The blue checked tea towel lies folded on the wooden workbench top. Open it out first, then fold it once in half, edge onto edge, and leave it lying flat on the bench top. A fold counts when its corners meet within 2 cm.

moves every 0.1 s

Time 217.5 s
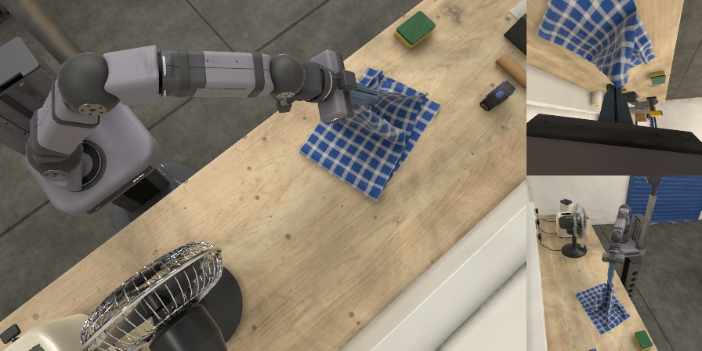C575 R557689342573566516489488599003e431627320

R482482466503518503500
R481485467503517503500
R481487467504517503500
R481490467504518503500
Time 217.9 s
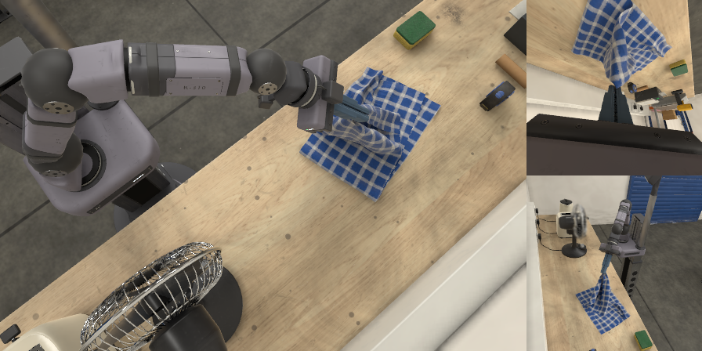C575 R549682327573569501515483597003e422622318

R481493468504518502500
R480494468504518502500
R479495469504518502500
R479498469504517502500
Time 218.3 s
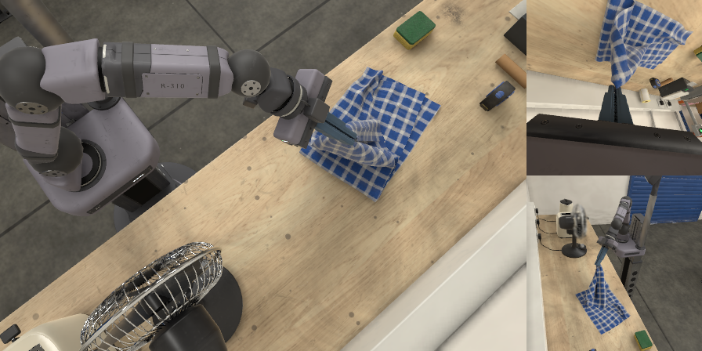C575 R540679314569571486540478589003e415618316

R479502469504517502500
R478507469504518501500
R478510470503518501500
R478511471504517501500
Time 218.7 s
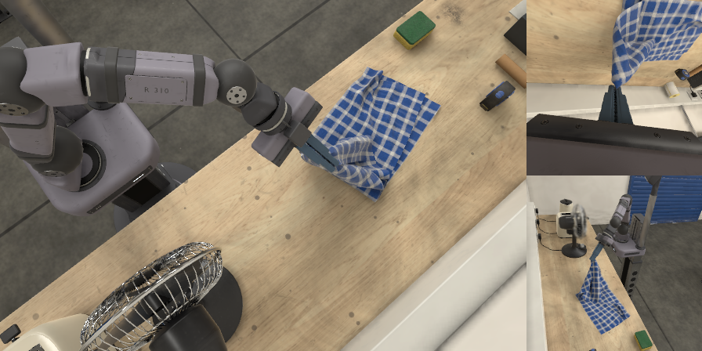C575 R530681300563573473562474574003e411617315

R479511473504516501500
R484509479503513501500
R489506486502509500500
R494503493
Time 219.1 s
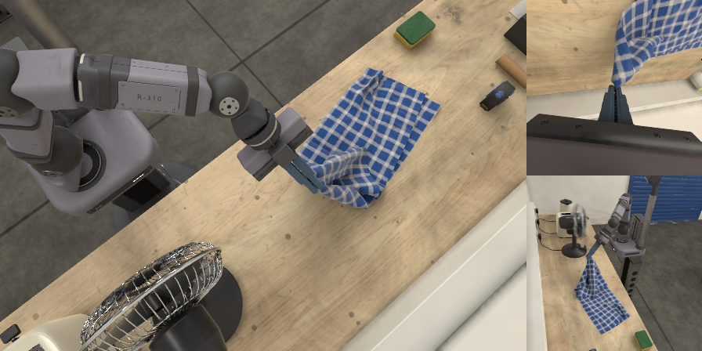C575 R523685291556575465575472560003e408616314

R498501498500501500500
R500500500
hold
hold
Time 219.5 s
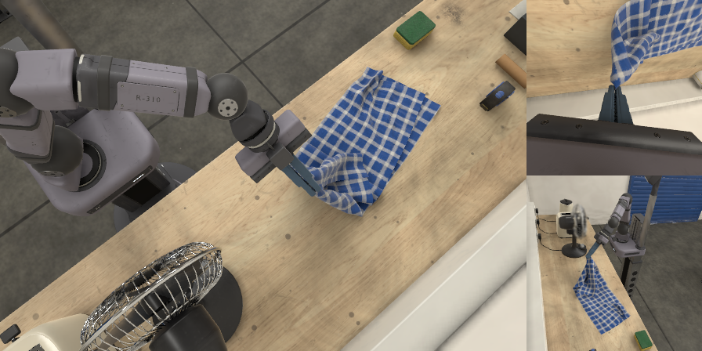C575 R523685291556575464576472559003e408616314

hold
hold
hold
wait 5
R494505493501505500500
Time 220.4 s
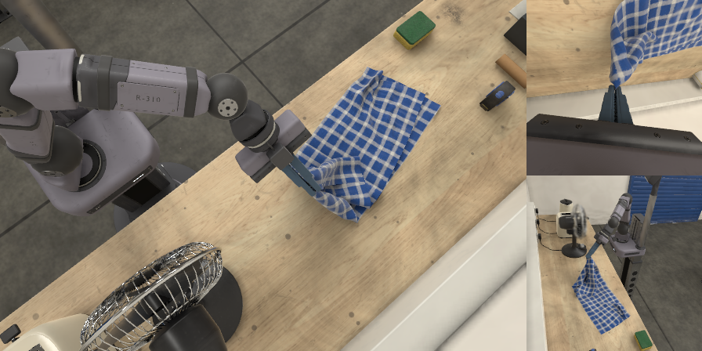C575 R523685290556575464576471558003e408616314

R488512484502509500500
R482517477503513500500
R479520474504515500500
R477522473503516500500
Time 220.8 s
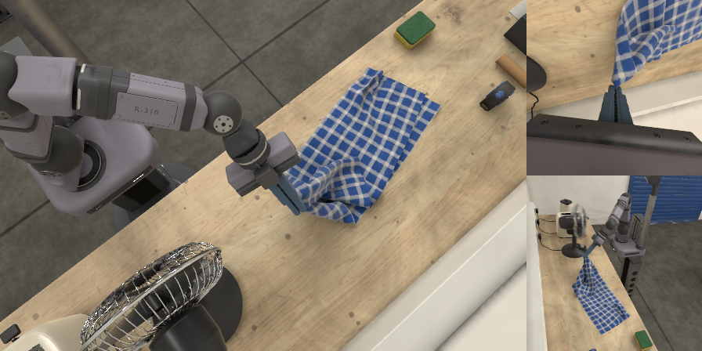C575 R514693280548577458586469541003e407616313

R477524474503516500500
R478525475503516500500
R478526476503516500500
R478526476503515499500
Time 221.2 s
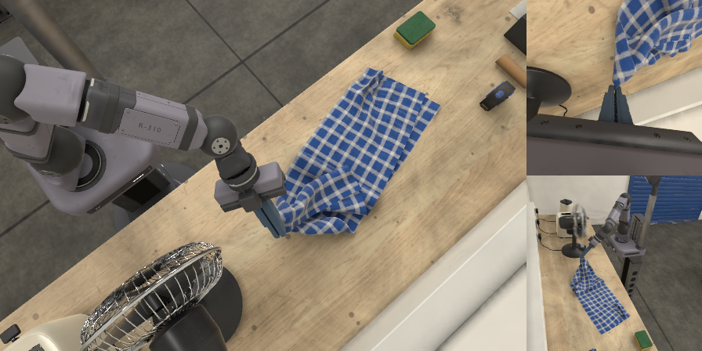C575 R505704270538578451593467518003e408616312

R478527477503515499500
R479528478503514499500
R481529480503513499500
R481530481502513499500
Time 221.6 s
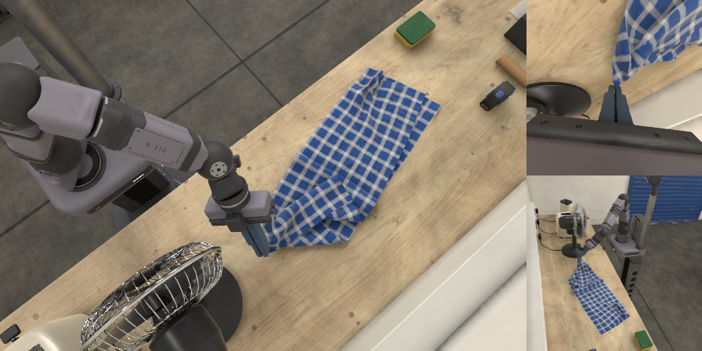C575 R497715261530580448594465500003e411617309

R482530482502512499500
R486524486502509499500
R490517490501506500500
R495509495500503500500
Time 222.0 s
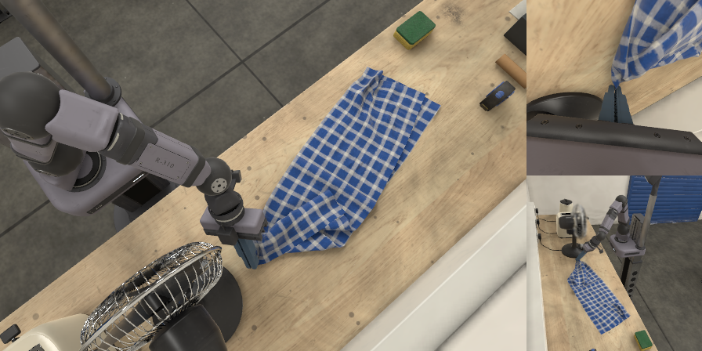C575 R490726255523581446592464486003e416619307

hold
R500500500500501500500
hold
hold
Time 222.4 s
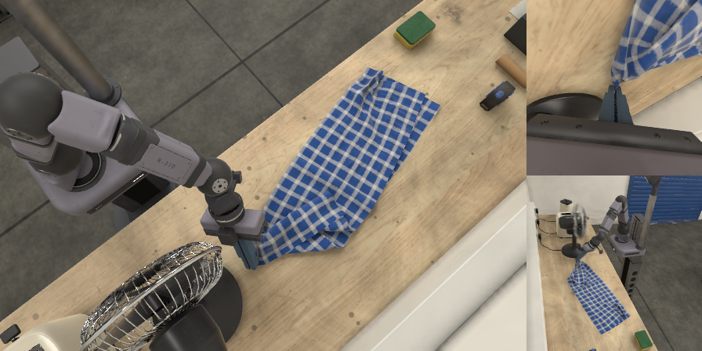C575 R490726255523581446592464485003e417619307

R500500500500500500537
hold
hold
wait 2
R500499500
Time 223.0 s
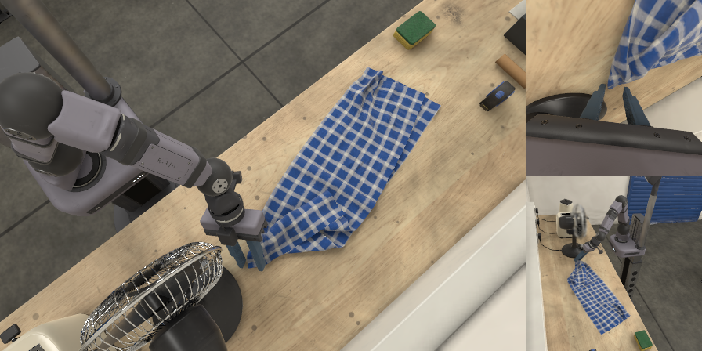C575 R490726255523581446592464485040e417619307

R500498500
R500496500
R500494500
R500492500
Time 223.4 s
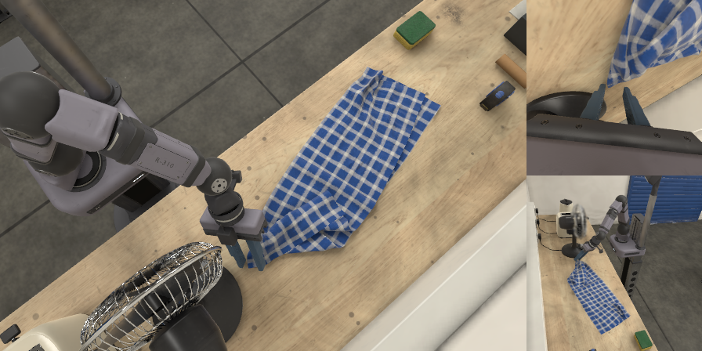C575 R490724255523581446592464485040e416619307

R500492500
R500495500
hold
hold
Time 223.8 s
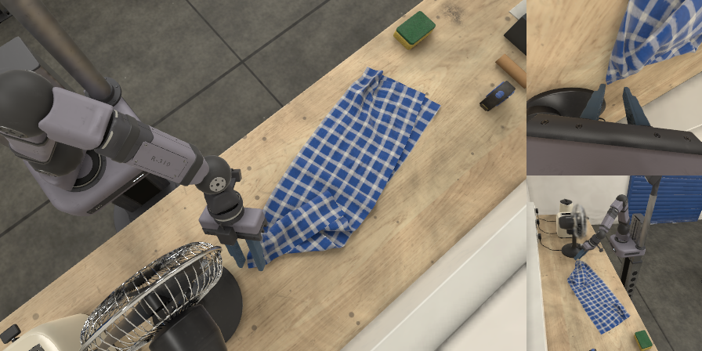C575 R490722255523581446592464485040e414618307

R502490502500498500540
R506482507500496501540
R517483519498488502540
R528490531497479503540
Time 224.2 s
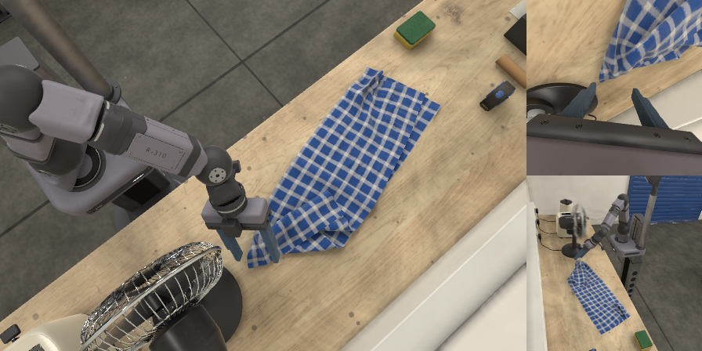C575 R493717259526581447594465493080e412617309

R534493538496475503540
R535493540496474503520
R535492540496474503500
R536491539496474502500
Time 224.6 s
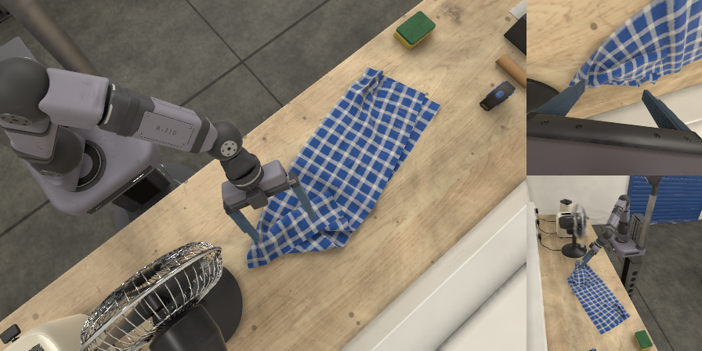C575 R511713277543579456589471536128e414618312

R535492539496474502500
R535494540495474502500
R536496540495474502500
R536497539495474501500
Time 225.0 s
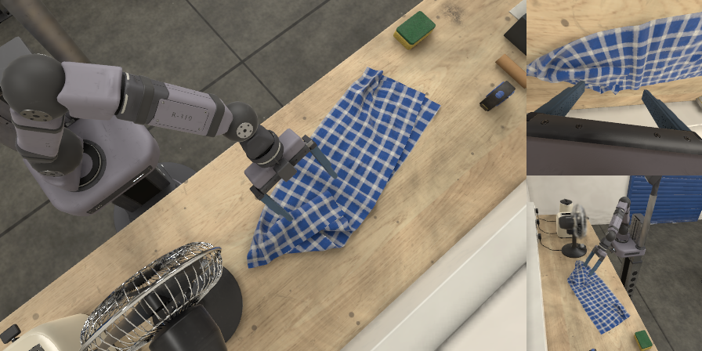C575 R526710295555578470569478569128e418620314

R536499539495474500500
R535501539494474500500
R535503540494474500500
R535505539494474500500
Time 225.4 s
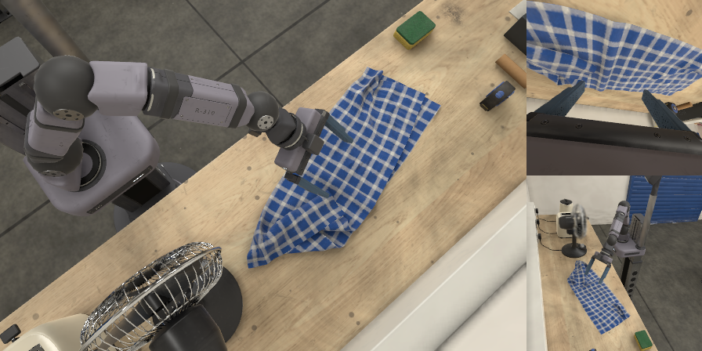C575 R542711312563577486538486591128e427624316

R535507538495474499500
R535509539495474498500
R534512539494474498500
R532514538494475498500
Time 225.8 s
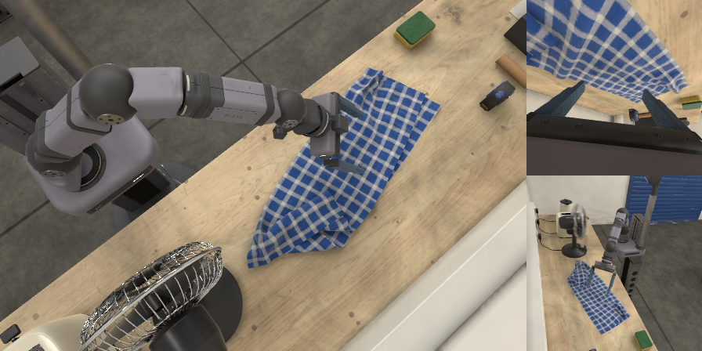C575 R557716328565576505501493600128e438633318

R530516536495476498500
R527517532495478497500
R520517523497484498500
R513516514498490499500
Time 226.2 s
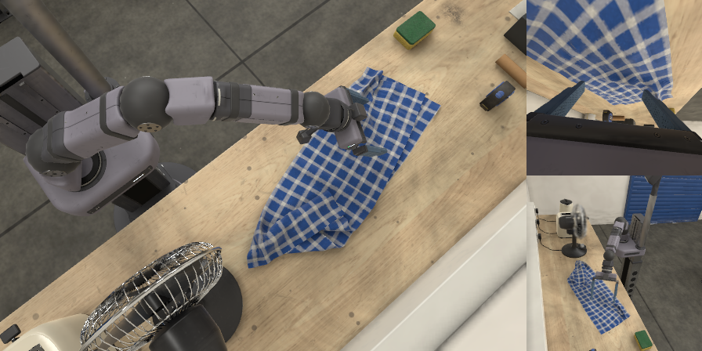C575 R567722339564575517475499597128e449645320

R507515506
R504513503
R502508501
hold
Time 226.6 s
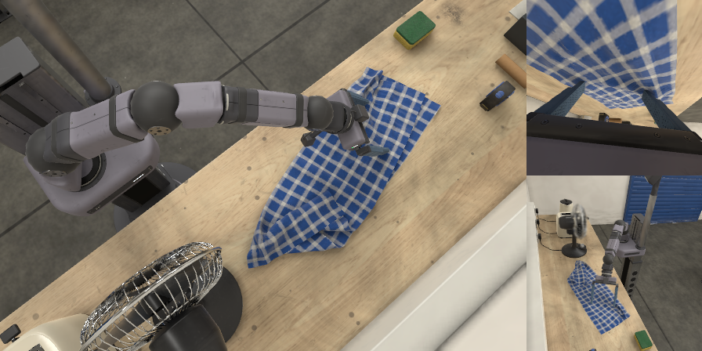C575 R569728341564575519471500596128e452650320

hold
hold
hold
R500502500
R500503500
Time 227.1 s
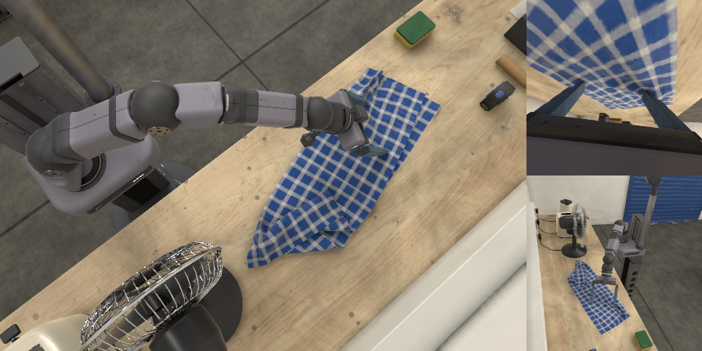C575 R569728341564575519471500596128e452650320

R500504500
R500504500
R500505500
R500506500
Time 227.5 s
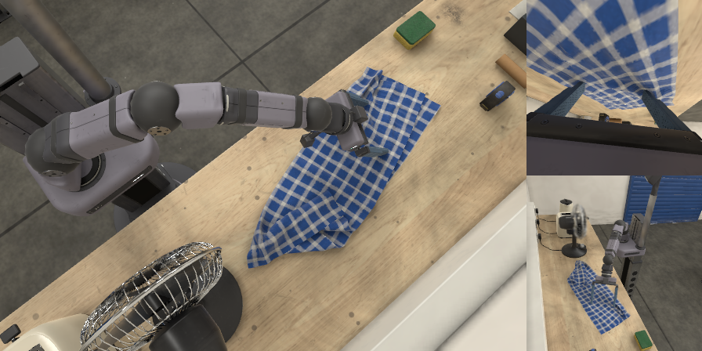C575 R569728341564574519471500596128e452650320

hold
hold
R503506497500501500500
R509506492500502499500
R515506486501504498500
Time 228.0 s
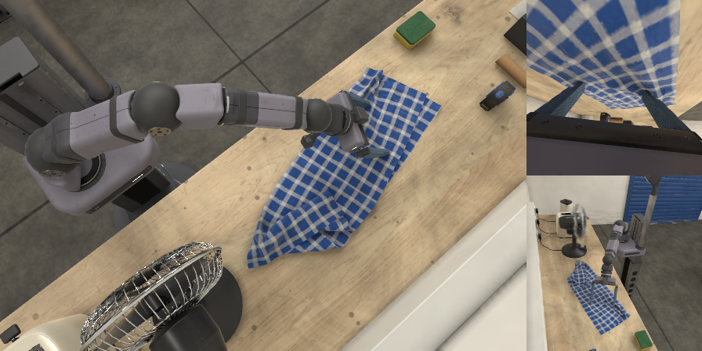C575 R571728340566573519473500596128e452651320

R519506482501505497500
R521507481501506497500
R521507481501506497500
R520507480501506496500
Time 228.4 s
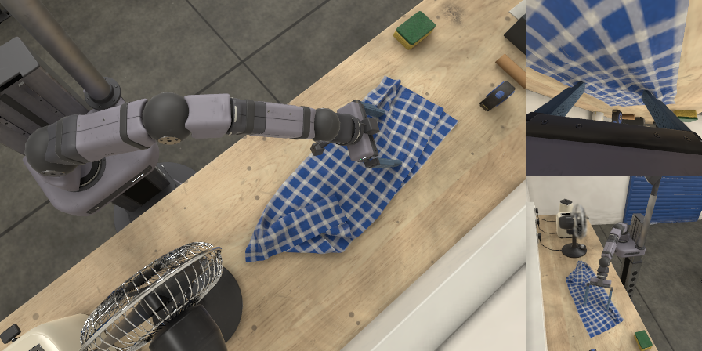C575 R579728333571569514480500598128e456658318

R519506479501507496500
R518506478500507497500
R517506478500506497500
R517506477501506496500
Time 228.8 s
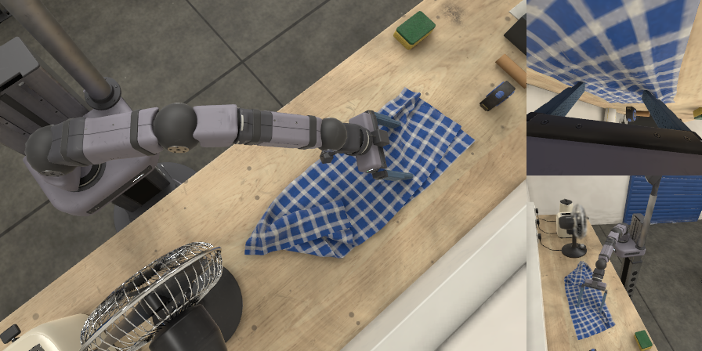C575 R586728325576564509488500599128e458664316

R516506476500506496500
R515506479500506497500
R512506483500504498500
R507506488500503499500
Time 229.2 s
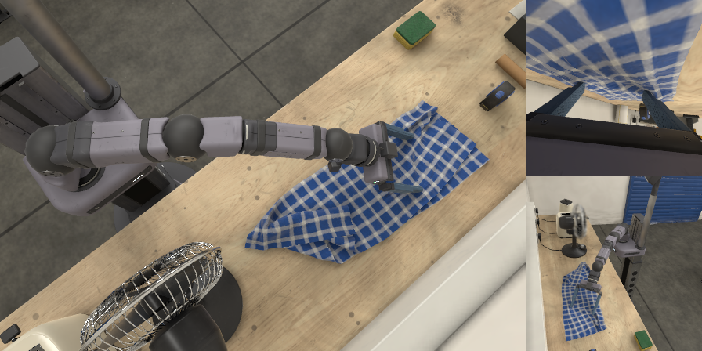C575 R592728317581559503496500600128e461673314

hold
hold
R500506498
hold
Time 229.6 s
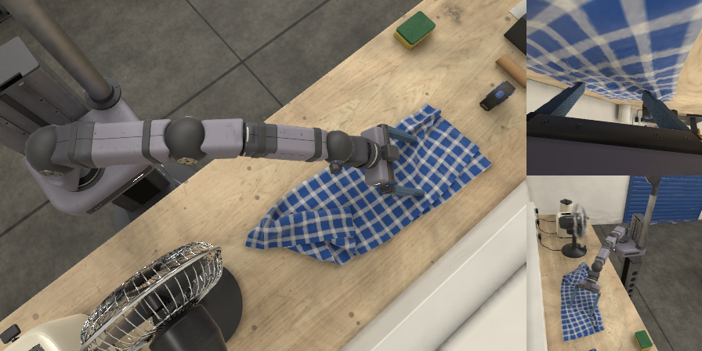C575 R594728315581558502498500600128e461674314

hold
R499494498500501501490
R496486496500503501490
R488480490501509503490
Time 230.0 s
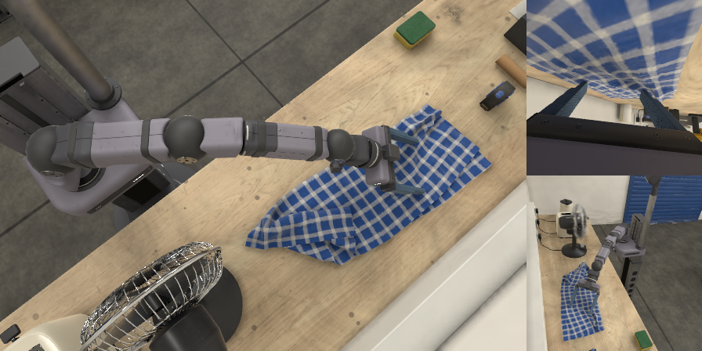C575 R593727314581559501499500600118e460671314

R478479484501515505460
R471479479501520506460
R465482473501525507465
R461486468502529507500
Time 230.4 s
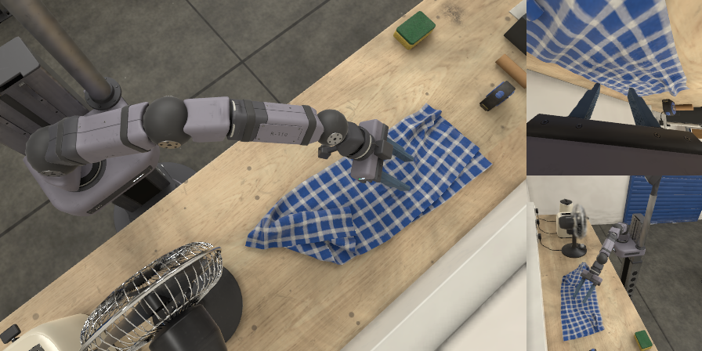C575 R581717305573565479528499596050e455655317

R459490467503531507500
R457496466504531508500
R456501466505531508500
R457506467506531507500
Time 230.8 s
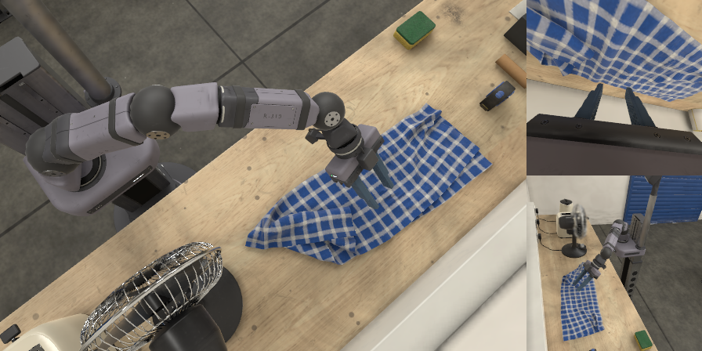C575 R563714291551573455567499574050e452650318

R457510468506531506500
R458513470506530506500
R460515472507528505500
R469516478506522503500
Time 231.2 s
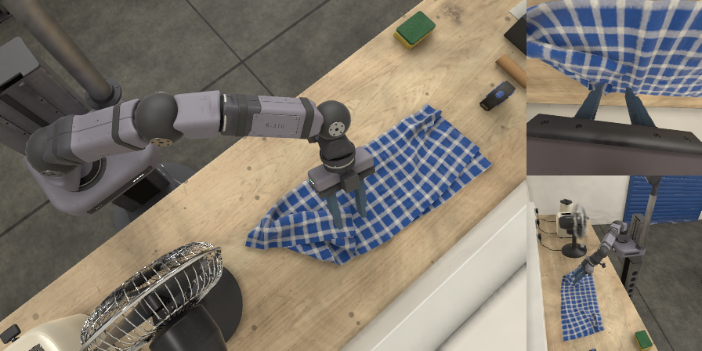C575 R545719278523581446592500539050e453652315

R480516485503514502500
R490515493501507502500
R497514496
R500511497
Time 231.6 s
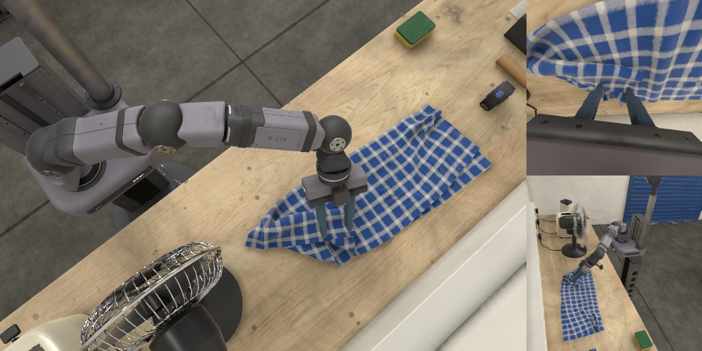C575 R540725274514583446597501526050e454655313

hold
hold
hold
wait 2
R500501500
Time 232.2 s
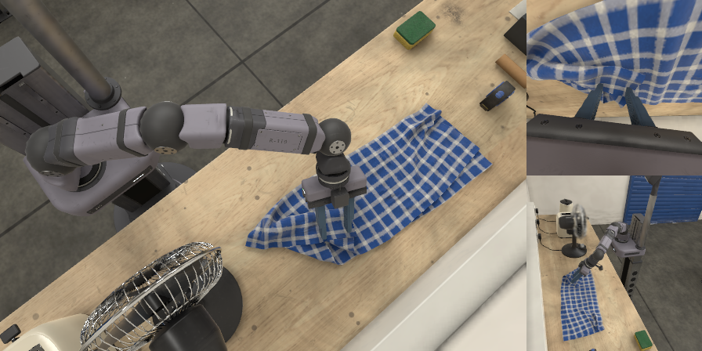C575 R540726274514583446597501526050e455655313

hold
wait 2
R500501500
R500501500501500499491
hold
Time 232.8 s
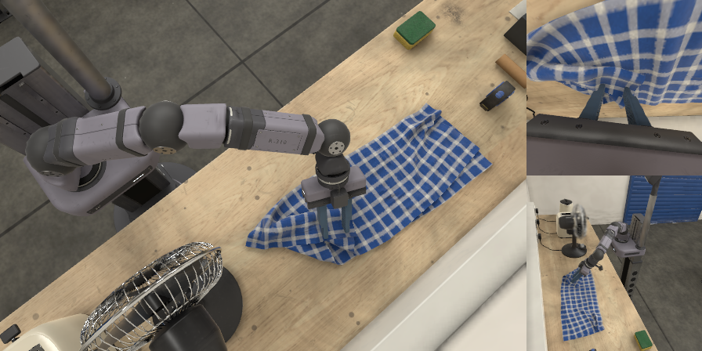C575 R540727274514583446597500526041e454655313

R500500500500500500500
hold
R500501500500500500491
hold
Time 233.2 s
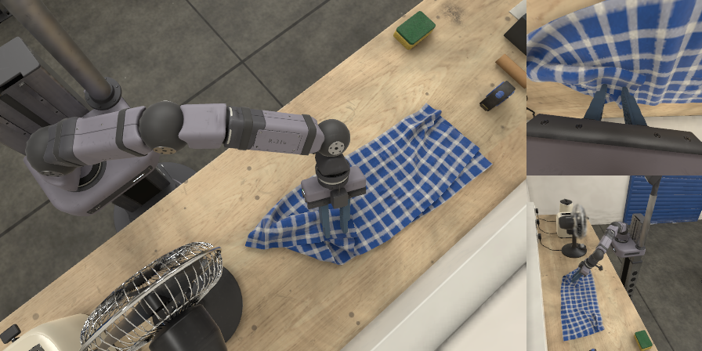C575 R540727274514583446597500526032e454655313

R500500500500500500491
hold
R500501500500500500491
hold
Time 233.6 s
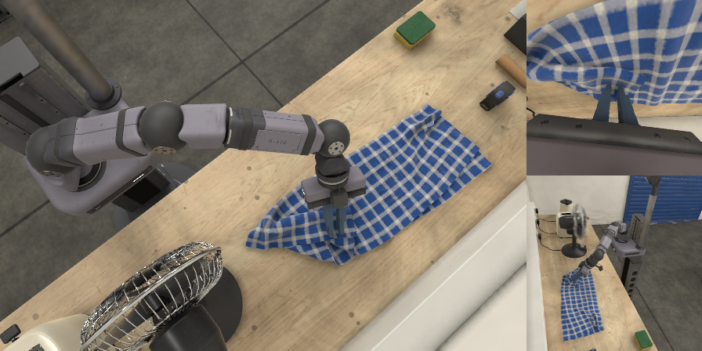C575 R540727274514583446597500526014e454655313

R500500500500500500486
hold
hold
hold
R500501500
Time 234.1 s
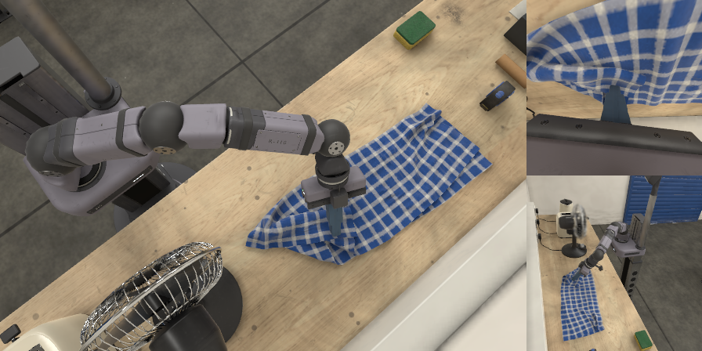C575 R540727274514583446597500526000e454655313

hold
hold
hold
R500499501500500500540
R499498502500500500540
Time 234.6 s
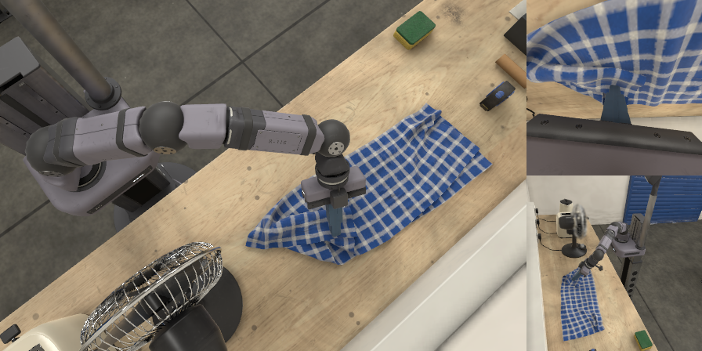C575 R540727274514583446597500526000e454655313

R499498503500500500540
R499500503500500500513
R500502501
R500503500
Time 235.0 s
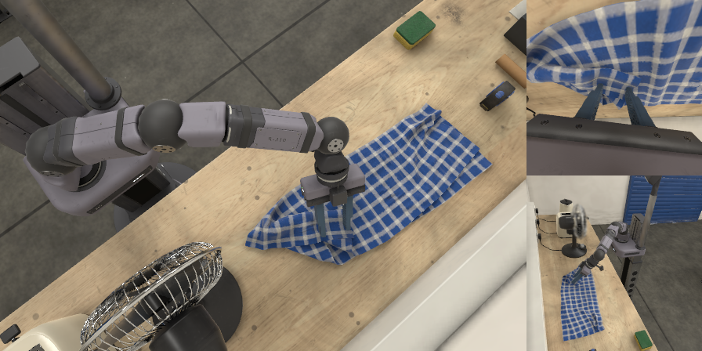C575 R539727275514583446597500526050e454654313

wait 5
R500501500
hold
hold
R500501500
hold
R500502500
hold
hold
hold
hold
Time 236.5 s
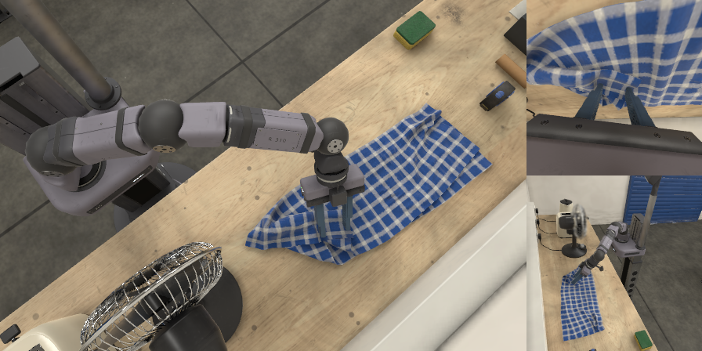C575 R539728275514583446597500526050e454654314

R500501500500500500490
hold
hold
hold
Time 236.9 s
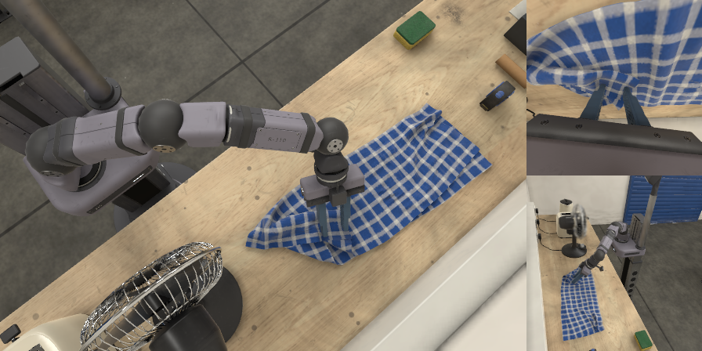C575 R539728275514583446597500526040e454654314

R500501500500500501490
R500501500500500501490
hold
hold
R500501500500500500490
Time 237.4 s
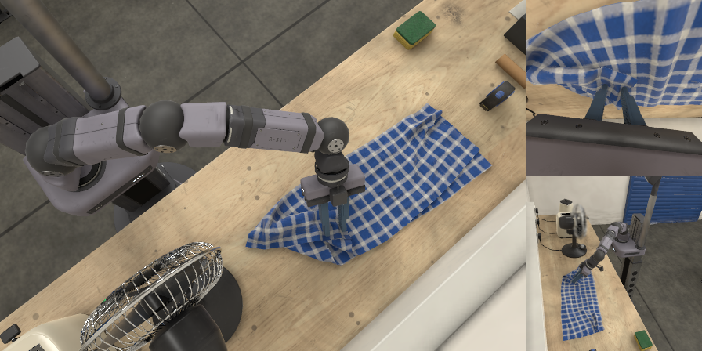C575 R539728275514583446597501526030e455655314

R500501500500500500490
hold
hold
R500500500500500500490
R500500500500500500490
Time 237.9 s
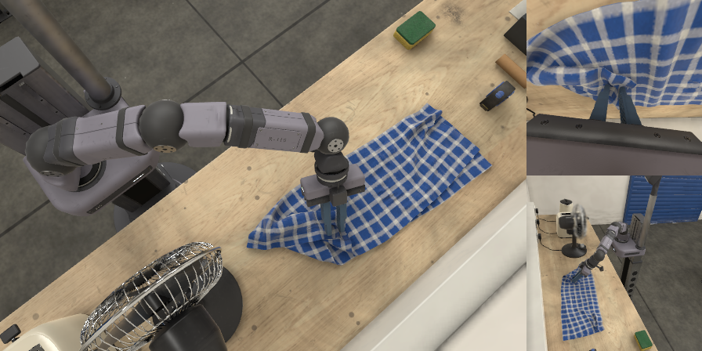C575 R539728275514583446597500526012e454655314

hold
R500501500500500500503
R500501500500500500495
R500500500500500500493
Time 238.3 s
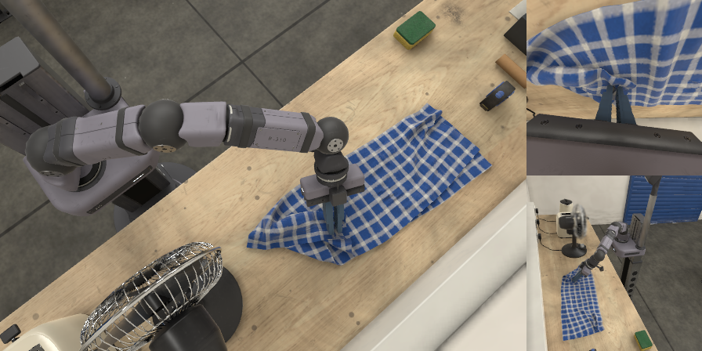C575 R539728275514583446597500526003e454654314

R500501500501500500495
hold
hold
hold
hold
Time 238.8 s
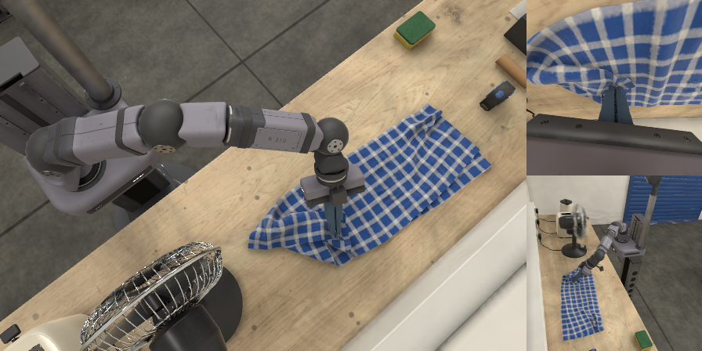C575 R539728275514583447597500526003e454654314

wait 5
R495494500499502500500
R489486501499503500500
R483477502499504500500
R479471503499505500500
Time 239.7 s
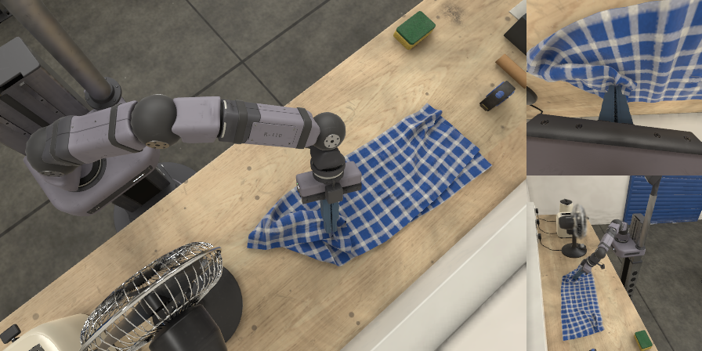C575 R535723276513582445597500522003e451649314

R477469503499505500500
R477469503499506501500
R476469503499506501500
R475470503500506500500
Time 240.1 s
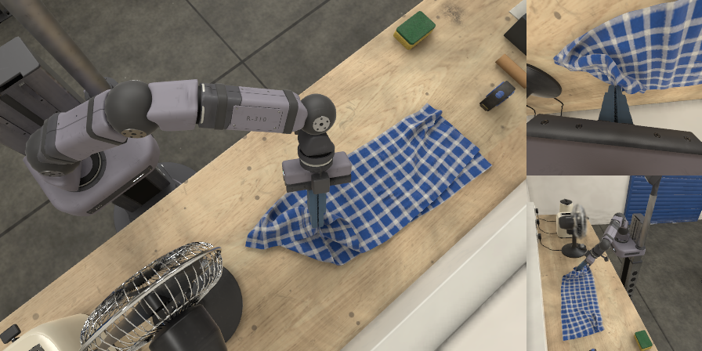C575 R525709277508582443599500514003e444639315

R475471503500506500500
R477473503499506500500
R483480503499504501500
R489487502500503501500
